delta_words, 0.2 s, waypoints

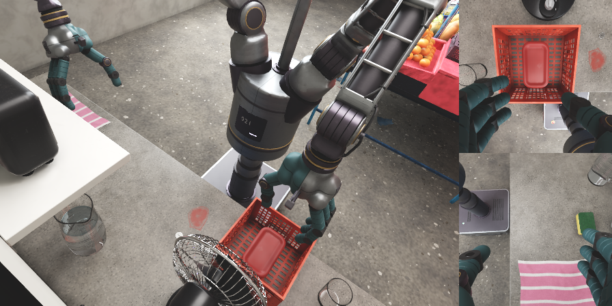R -411 733 900, 37 88 -29, -62 0 -79, 184, tips 0 -108 232, 37 105 235, 0 105 234, -37 105 235. L 282 717 430, -2 100 -4, -81 1 59, 104, tips 0 67 231, 37 -64 234, 0 -65 235, -37 -65 235. Camera 969, 12 74 66, 99 -15 0

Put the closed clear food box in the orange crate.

R right 0 tipaway 0t500500500i500500499m500500500r500500500 L right 13 up 23 away 19 tipaway 1 open 1t500501500i500500500m500500500r500500500
